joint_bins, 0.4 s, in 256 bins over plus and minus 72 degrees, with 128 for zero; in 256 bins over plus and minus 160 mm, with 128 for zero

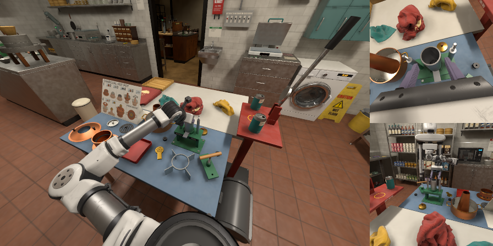R joints -75 82 80 121 113 64 -31, 791 64 234, 67 -21 -71, -30 -96 0, 65. Torso joints 596. Base. Head 7 41. Camera 254 10 675, 75 9 -66, 12 -99 0

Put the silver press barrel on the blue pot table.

131 127 131 125 131 126 128 150 128 128 128 128 128 128
